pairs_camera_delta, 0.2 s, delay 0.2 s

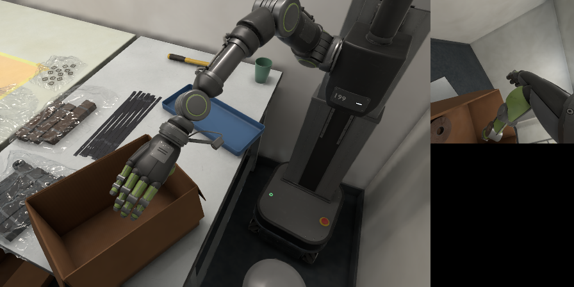R -147 110 597, -47 73 49, -24 42 -87, 83, tips 16 -16 107, 25 115 100, 6 117 105, -11 117 100, -32 109 82. Camera 797, 2 -66 -75

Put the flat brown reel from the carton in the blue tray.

position x=-2 y=-35 z=+57 rotation rx=+5.0 ry=+11.8 rz=-8.6 thumb thumb_x=+0 thumb_y=-2 thumb_z=+0 index index_x=+0 index_y=+0 index_z=+0 middle middle_x=+0 middle_y=+0 middle_z=+0 ring ring_x=+0 ring_y=+0 ring_z=+0 little little_x=+0 little_y=+2 little_z=-2
